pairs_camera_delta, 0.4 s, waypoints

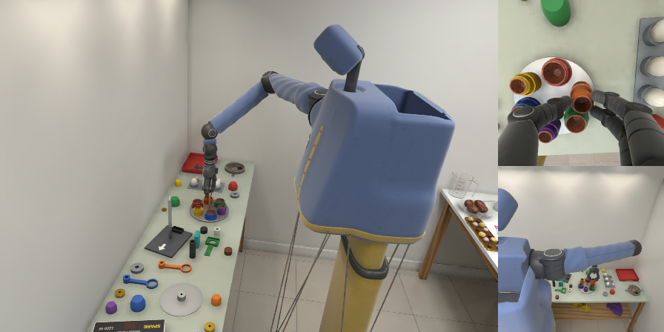R -230 141 2117, -8 89 46, 22 -43 88, 31, tips 0 -27 177, 15 26 178, -15 27 178. Base. Camera 1979, 8 -89 -46

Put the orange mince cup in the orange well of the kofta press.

position x=-1 y=+14 z=+7 rotation rx=+0.0 ry=+0.3 rz=+0.3 grip=-14 thumb thumb_x=+0 thumb_y=+6 thumb_z=-2 index index_x=+0 index_y=-4 index_z=-1 middle middle_x=+0 middle_y=-5 middle_z=-1 | base forward=+0 left=+0 turn_left=+0.0
